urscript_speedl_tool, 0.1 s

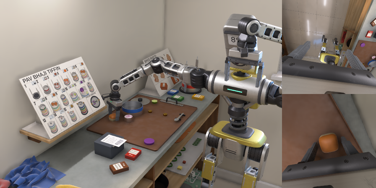R -176 900 1797, -9 100 0, -60 -5 80, 72. L 388 421 1144, 0 100 0, -82 0 57, 110. Base. Camera 928, 0 38 92, 100 0 0

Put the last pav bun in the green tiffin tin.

speedl(in_tool([-0.005, -0.007, 0.005, 0.00, 0.00, 0.00]), a=5) # right
rq_move(88) # right
speedl(in_tool([0.000, 0.000, 0.000, 0.00, 0.00, 0.00]), a=5) # left
rq_move(0) # left
set_base([0.000, 0.000, 0.00])
